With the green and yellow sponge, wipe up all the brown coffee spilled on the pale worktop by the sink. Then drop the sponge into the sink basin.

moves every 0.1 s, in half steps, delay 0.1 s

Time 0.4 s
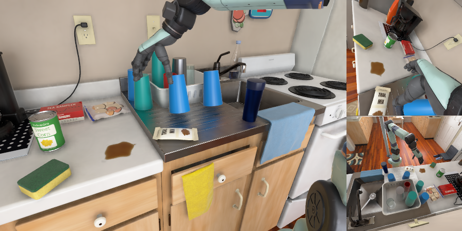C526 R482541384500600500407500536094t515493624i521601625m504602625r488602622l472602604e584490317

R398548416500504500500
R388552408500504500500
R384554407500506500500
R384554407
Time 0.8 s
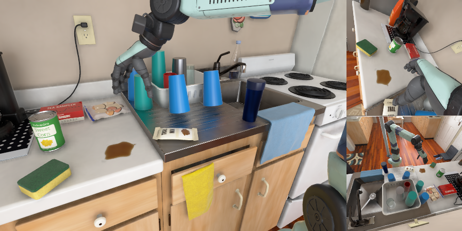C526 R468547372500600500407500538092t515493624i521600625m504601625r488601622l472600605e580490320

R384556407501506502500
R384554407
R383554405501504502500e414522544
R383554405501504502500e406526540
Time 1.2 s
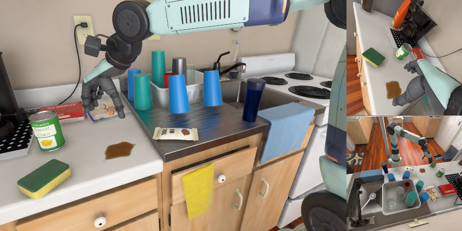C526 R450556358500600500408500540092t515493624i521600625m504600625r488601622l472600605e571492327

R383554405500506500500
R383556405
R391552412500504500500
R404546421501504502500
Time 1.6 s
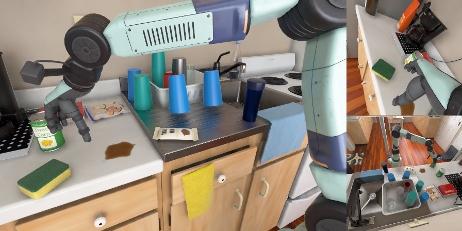C526 R433564344501600500409501542092t515493624i521600625m504600625r488601622l472600605e556496332

R430534442
R456520464
hold
hold
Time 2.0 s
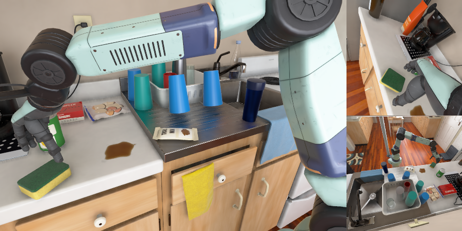C526 R422569336500600500410500544092t515493624i521600625m504600625r488601622l472600605e543500332

hold
hold
R500504500t500502500i500499500m500499500r500499500l500499500
R491522502t500505501i500498500r500496500l500497501
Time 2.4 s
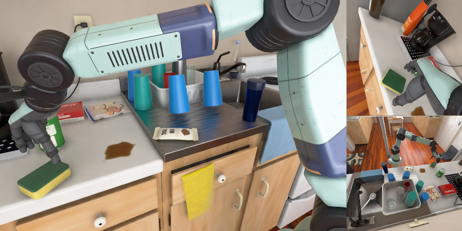C526 R422569335500600500410500544092t515493624i521600625m504600625r488601622l472600605e542501332

R483542504t500515502i500493501m500496500l500498501
R474562506t500505501i500498500m500499500
R473572505t500512501i500494501m500496500e460526518
R477570504t500494499i500501499m500499500
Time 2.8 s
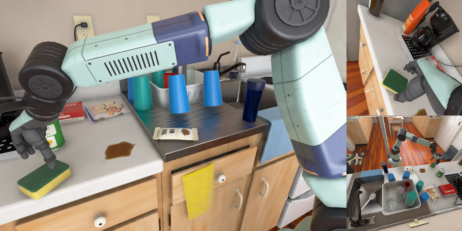C526 R419575336500600500410500544078t515503626i521595626m504598625r488597622l472598606e540502333

R486564502m500499500
R493556501
R497550500i500501500
R500536500
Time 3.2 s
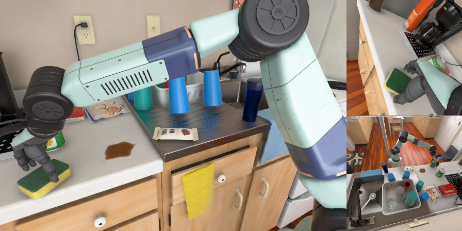C526 R417584336500600500410500544083t515498625i521596625m504596625r488597622l472597606e535505335

hold
hold
Rt500505500i500494500m500494500r500494500l500497501
Rt500511500i500488500m500488500r500488500l501491503
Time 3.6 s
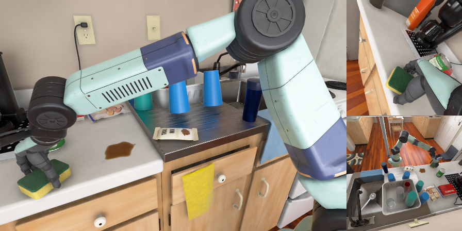C526 R417588336500600500410500544083t515498625i521596625m504596625r488597622l472597606e534506335

Rt500511500i500488500m500488500r500488500l500493503
Rt500510500i500488500m500488500r500488500l500490502
Rt500508500i500495500m500495500r500495500
Rt500503500i500495500m500495500r500495500
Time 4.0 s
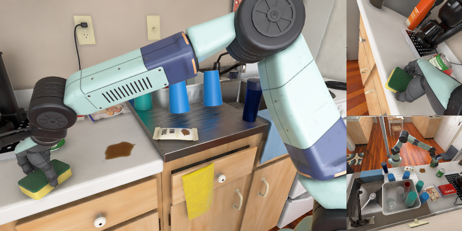C526 R417588336500600500410500544058t515509625i521582625m504582625r488582622l472586610e534506335

Rt500503500l500497500
Rt500503500
hold
hold
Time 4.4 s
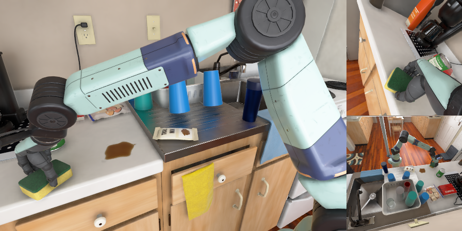C526 R417588336500600500410500544055t516509625i521580626m504580626r488580622l472581610e534506335

hold
hold
Rt499499500
Rt500513499i500493499m500496499r500495500l500495500
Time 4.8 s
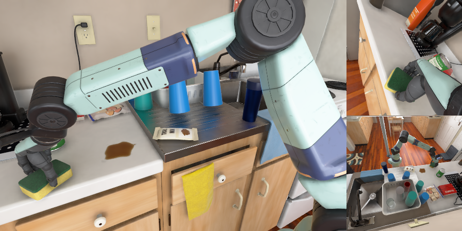C526 R417588336500600500410500544055t516509625i521580626m504579626r488580622l472581610e534506335

Rt501528495i500486498m500492498
Rt503539490i499480496m500489497r500495500l500496500
Rt502531492m500489498r500493500l500494500
Rt500517496i500487498m500491499r500490500l500492500
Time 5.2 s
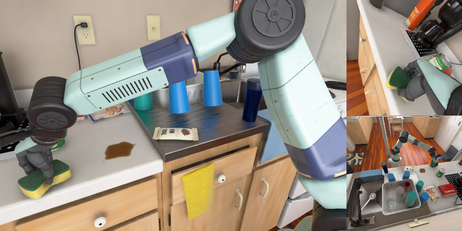C526 R417588336500600500410500544030t517527622i520571624m504573624r487576622l472576610e534506335

Rt499506499i501492499m500493500r500490499l500492500
Rt499503500i501494500m500495500r500491499l500494500
Rt498502500m500496500r500493499l501495499
R500502500t498503500i500496500
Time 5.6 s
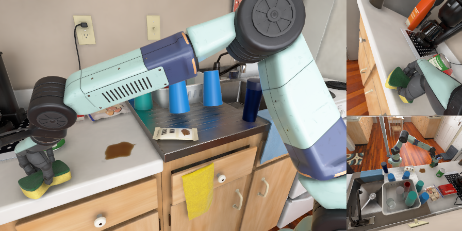C526 R417588336500600500410500544031t517523624i521569625m504569625r487568622l472567610e534506335

Rt498504500
Rt499505499m500498500r501496500l500499500
Rt499505499i500496499
R500500500t499505499i500497499
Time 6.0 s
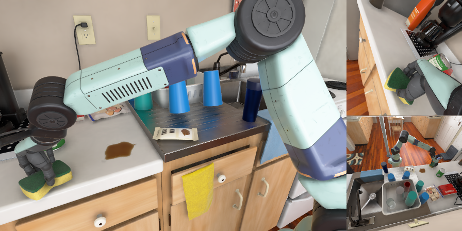C526 R417588336500600500410500544037t517517625i521570626m504568625r487565622l473565609e534506335

R506484500500502500500l500499500
R515466506500506500500i500497500r500497499
R543452513500516500500t499507500
R573450524500528500500
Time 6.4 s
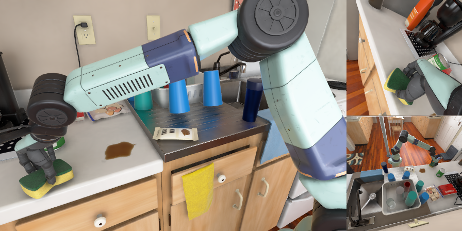C526 R418585336500600500411500545040t516515625i521571626m504568626r488565622l472564609e535505335

R590458544500538500500
R591470564500544500500e569460470
R575484591499546498500
R557496614499546498500t499508499
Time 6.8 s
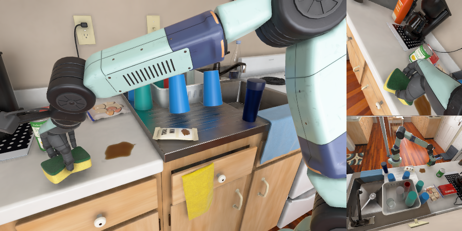C526 R430579343500600500421500561041t516513625i521570626m504568626r487565622l472564609e544499329

R541504628499546498500
R533510635500546500500
R530512637502546499500
R529512636502544499500
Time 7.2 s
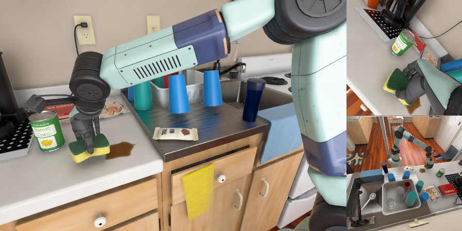C526 R437580362500600499437500578041t516513625i521570626m504568626r487565622l472564609e547498330

R527512624502540499500
R521508605500534500500e485518529
R515508574500524500500
hold
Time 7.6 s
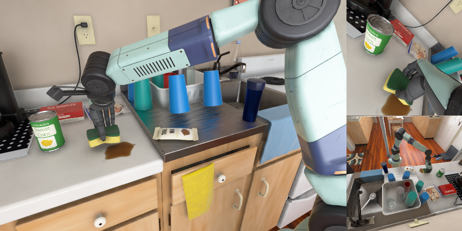C526 R441581380500600499454501589041t516513625i521570626m504568626r487565622l472564609e545500333

hold
hold
hold
hold
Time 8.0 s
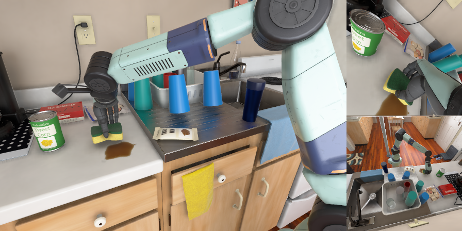C526 R441582383500600499458501591041t516513625i521570626m504568626r487565622l472564609e544501335

R502516493
R507530486
R511542475
R517540465
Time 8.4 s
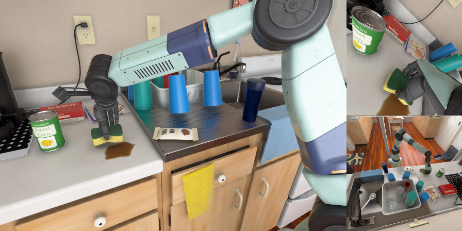C526 R442584382500600500458501591041t516513625i521570626m504568626r487565622l472564609e544501335

R522528452
R527516443
R531508434
R531504429
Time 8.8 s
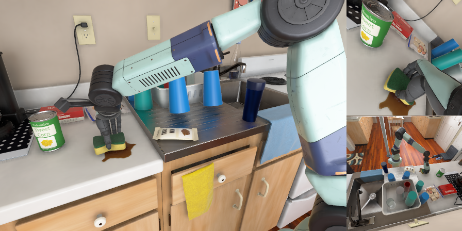C526 R445588376500600500458500591041t516513625i521570626m504568626r487565622l472564609e545500332

R531504429
R534504432
R544502450
R555502472
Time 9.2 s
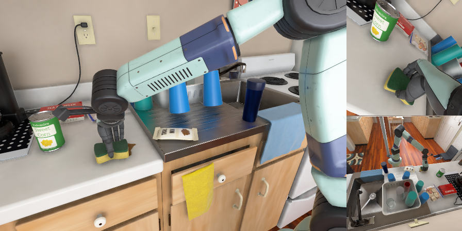C526 R450588365500600500458500591041t516514625i521570626m504568626r487565622l472564609e549496326

R564502495
R567502517
R552502537
R533502551e519498507
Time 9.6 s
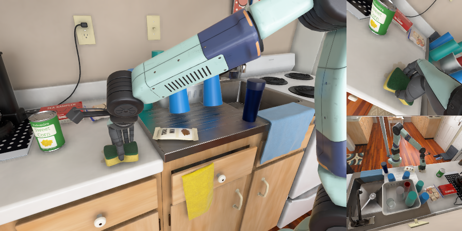C526 R459588364500600500458500591041t517513625i521570626m504568626r487565622l472564609e555493322

R508502562e501506526
R489502567
R476502570
R471500571
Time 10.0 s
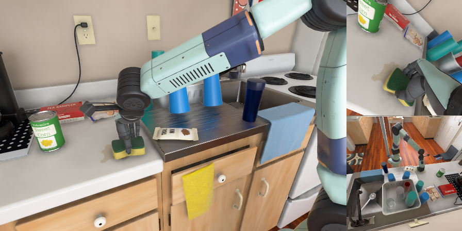C526 R460588373500600499458501591041t517512625i521570626m504568626r487565622l472564609e557493324

R470490567
R475476560
R487448543
R505422527
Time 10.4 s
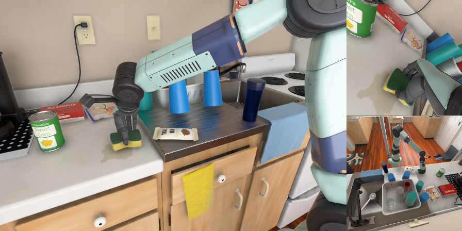C526 R456587382501600499458501591041t517512625i521570626m504568626r487565622l472564609e553496329

R539400515
R570392511
R593390510
R603392510
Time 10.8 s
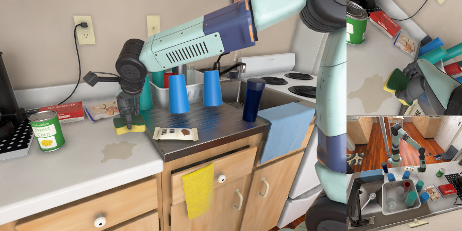C526 R462573385500600500458500591041t517512625i521570626m504568626r487565622l472564609e559494326

R597402509
R585418507
R558444506
hold
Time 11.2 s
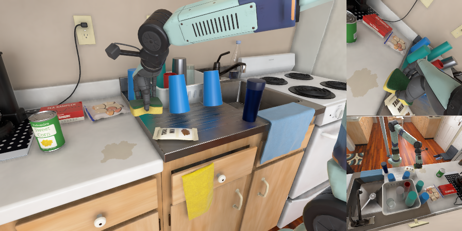C526 R476559387500600500458500591041t517513625i521570626m504568626r487565622l472564609e570490315

hold
hold
hold
hold
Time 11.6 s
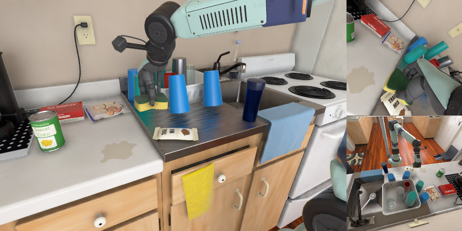C526 R479556387500600500458500591041t517513625i521570626m504568626r487565622l472564609e572489311

R511472504500502500500
R525442511
R547408521500506500500
R568390531500506500500
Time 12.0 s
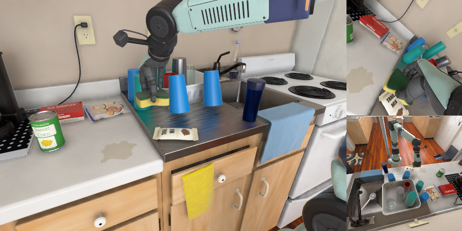C526 R481552388500600500459500591041t517513625i521570626m504568626r487565622l472564609e573489310

R589390543500508500500
R606400554500508500500
R619424567500508500500
R629446574
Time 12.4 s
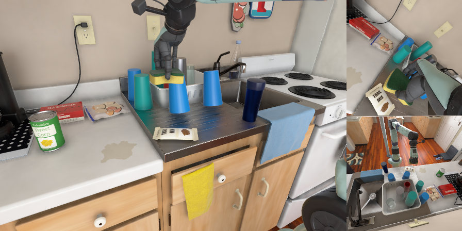C526 R493536394500600500462500593041t517513625i521570626m504568626r487565622l472564609e576488305

R637468581500506500500
R639484584500506500500
R641494585502508499500
R641498585
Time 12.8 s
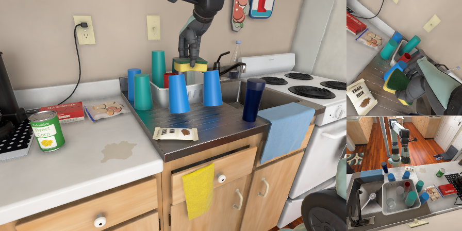C526 R513531406500600500465500594041t517513625i521570626m504568626r487565622l472564609e577488301

R641500585502508499500
R641500585
R641500585500508500500
R641500585
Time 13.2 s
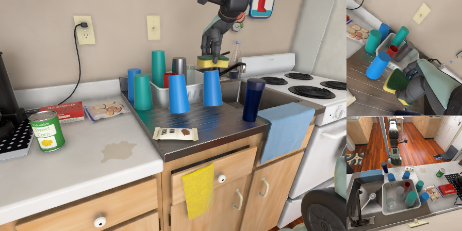C526 R534531419500600500468500595041t517513625i521570626m504568626r487565622l472564609e577488303

R641500585500508500500
R641500585e512506563
R641500585500508500500e518508571
R641502585
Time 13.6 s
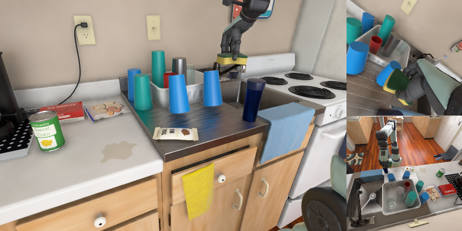C526 R555531432500600500472500596041t517513625i521570626m504568626r487565622l472564609e577489310

R641508585502508499500
R638518585
R633534586502508499500
R626552584500508500500
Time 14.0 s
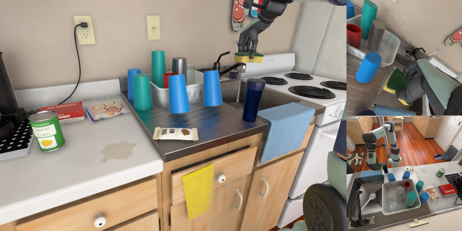C526 R575532444500600500475500597041t517513625i521570626m504568626r487565622l472564609e581491322

R617574582500508500500
R606594578500508500500
R593610573
R583624566502506499500
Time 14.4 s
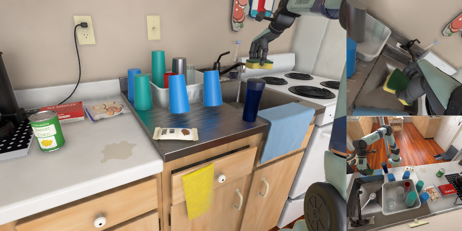C526 R593543457500600500479500598041t517513625i521570626m504568626r487565622l472564609e586495335

R572632560502506499500
R562638552500508500500
R549640542
R540638532
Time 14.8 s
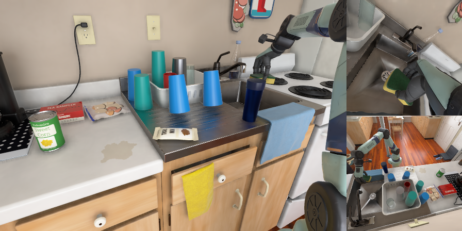C526 R604562466500600500482500598041t517513625i521570626m504568626r487565622l472564609e591500345

R525636521
R513632512e529526531
R507624505
R504610502
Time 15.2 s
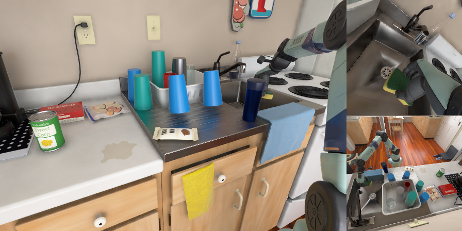C526 R608582469500600499483501599041t517513625i521570626m504568626r487565622l472564609e595505352

R500578500
hold
hold
hold
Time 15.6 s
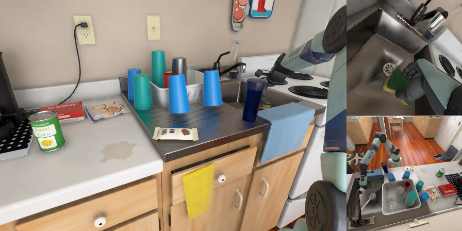C526 R608594469500600499483501599041t517513625i521570626m504568626r487565622l472564609e598508355

hold
hold
R500500500t498506500i500501500m500502500r500501500l499503501
Rt498494501i500515502m500517502r500517503l499516501
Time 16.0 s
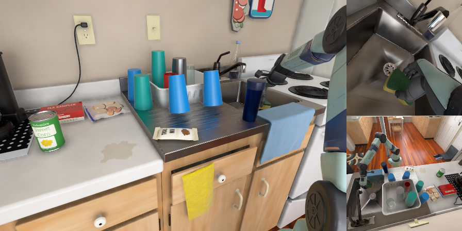C526 R608594469500600500483500599041t517512625i521570626m504568626r487565622l472564609e598508355

Rt498480500i500526501m500532501r500531502l498529498
Rt499479498i500527498m500528500r501530499l499531494
Rt500483497i500520496m500521498r501522497l501520494
Rr500514497l502510496
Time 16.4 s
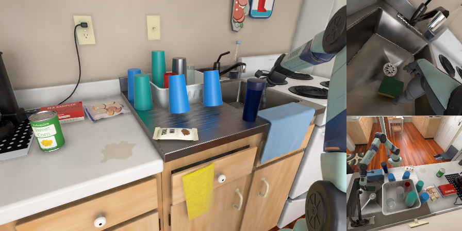C526 R608594469500600500483500599091t515493624i521598627m504599627r488597624l470596606e598508355

Rt500497499l501505497
Rl500504498
R502486499
R502460496
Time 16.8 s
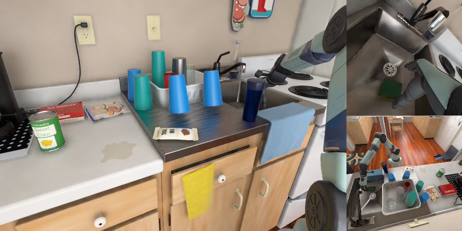C526 R608594469500600500483500599096t515488623i521606624m504606626r488607622l472603603e598508355

R504426492
R505392490
R505370488
R507356486
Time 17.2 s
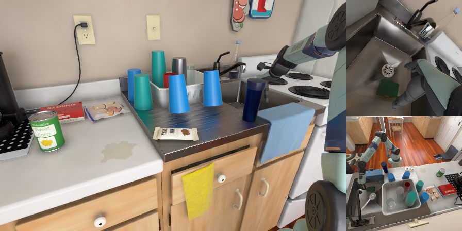C526 R608584468500600500483500599096t515488623i521606624m504606626r488607622l472605602e596506353

R506350485
R506348485
R504358486
R505374488
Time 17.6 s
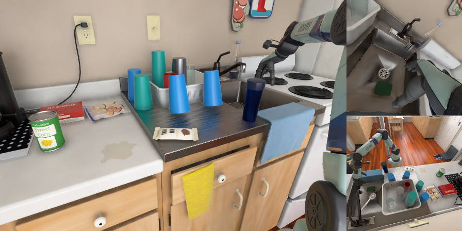C526 R609562466500600500483500599096t515488623i521606624m504606626r488607622l472605602e594502348

R505406490
R502440493
hold
hold
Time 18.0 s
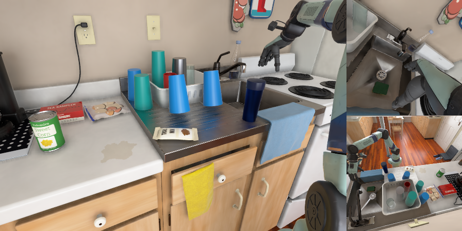C526 R610548465500600500483500599096t515488623i521606624m504606626r488607622l472605602e593501346

hold
hold
hold
hold
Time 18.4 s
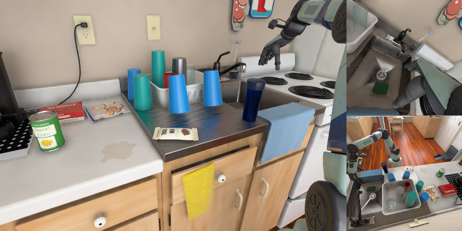C526 R610547465500600500483500599096t515488623i521606624m504606626r488607622l472605602e593501346

hold
hold
hold
hold
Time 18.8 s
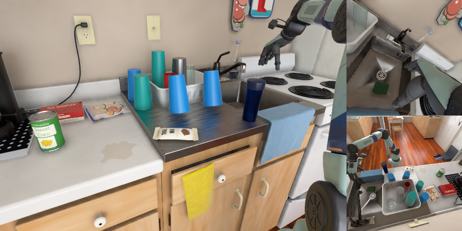C526 R610547465500600500483500599096t515488623i521606624m504606626r488607622l472605602e593501346

hold
hold
hold
hold
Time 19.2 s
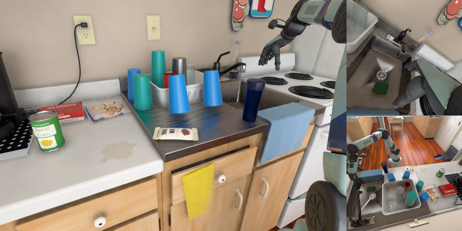C526 R610547465500600500483500599096t515488623i521606624m504606626r488607622l472605602e593501346

hold
hold
hold
hold
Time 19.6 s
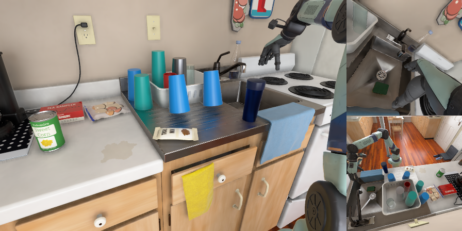C526 R610547465500600500483500599096t515488623i521606624m504606626r488607622l472605602e593501346

done
